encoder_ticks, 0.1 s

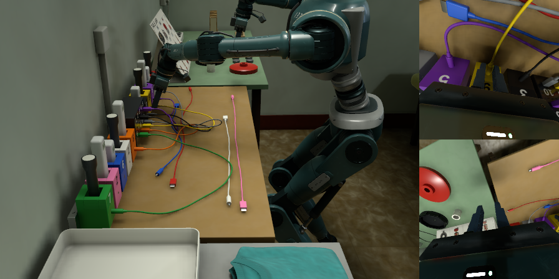R joints 83 76 -71 123 87 -91 38, 402 -317 180, 21 3 -98, -15 99 -1, 26. L joints 87 10 -105 60 76 -67 70, 633 74 39, 34 8 -94, -25 97 -1, 16. Torso joints 315. Base. Camera 23 1534 638, 24 -87 -43, -97 -25 -2
2991,2914,1240,3449,3041,1008,2477,26,3038,2164,856,2728,2909,1287,2845,16,315,0,0,2048

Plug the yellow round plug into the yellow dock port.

2991,2914,1240,3449,3041,1008,2477,26,3038,2167,857,2732,2909,1287,2848,25,315,0,0,2048
